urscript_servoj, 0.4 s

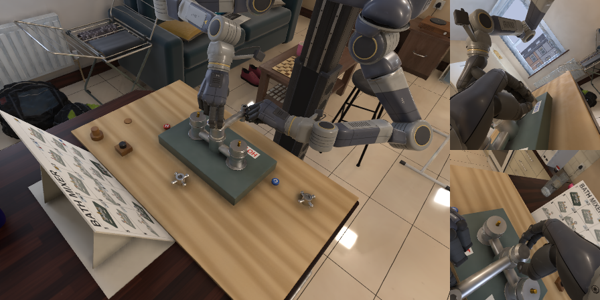R joints 30 87 -86 107 61 -68 48, 470 -2 172, 1 1 -100, 83 56 1, 29, tips 9 25 124, 25 70 125, 6 68 124, -9 40 58, -21 40 52. L joints 87 43 -110 112 117 -49 -79, 346 27 125, 13 -70 -70, -12 69 -71, 0, tips 16 -42 124, 24 -52 125, 6 -49 125, -10 -41 61, -22 -40 55. Torso joints 650. Base. Camera 938 414 713, -53 -43 -73, -68 72 7
servoj([0.5186, 1.5128, -1.4996, 1.8661, 1.0630, -1.1806, 0.8308]) # right
rq_move(179) # right
set_thumb([0.009, 0.025, 0.124]) # right
set_index([0.025, 0.070, 0.125]) # right
set_middle([0.006, 0.068, 0.124]) # right
set_ring([-0.009, 0.040, 0.058]) # right
set_little([-0.021, 0.040, 0.052]) # right
servoj([1.5227, 0.7580, -1.9120, 1.9622, 2.0407, -0.8583, -1.3755]) # left
rq_move(255) # left
set_thumb([0.016, -0.042, 0.124]) # left
set_index([0.024, -0.052, 0.125]) # left
set_middle([0.006, -0.049, 0.125]) # left
set_ring([-0.010, -0.041, 0.061]) # left
set_little([-0.022, -0.040, 0.055]) # left
set_torso([0.650])
set_base([0.000, 0.000, 0.0000])

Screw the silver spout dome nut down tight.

servoj([0.4301, 1.5136, -1.5051, 1.8913, 0.9240, -1.3641, 1.1662]) # right
rq_move(223) # right
set_thumb([0.022, 0.044, 0.119]) # right
set_index([0.022, 0.059, 0.123]) # right
set_middle([0.006, 0.064, 0.122]) # right
set_ring([-0.010, 0.041, 0.056]) # right
set_little([-0.021, 0.041, 0.051]) # right
servoj([1.5292, 0.7552, -1.9194, 1.9601, 2.0407, -0.8597, -1.3834]) # left
rq_move(254) # left
set_thumb([0.015, -0.046, 0.123]) # left
set_index([0.022, -0.050, 0.124]) # left
set_middle([0.006, -0.048, 0.124]) # left
set_little([-0.021, -0.040, 0.055]) # left
set_torso([0.652])
set_base([0.000, 0.000, -0.0003])
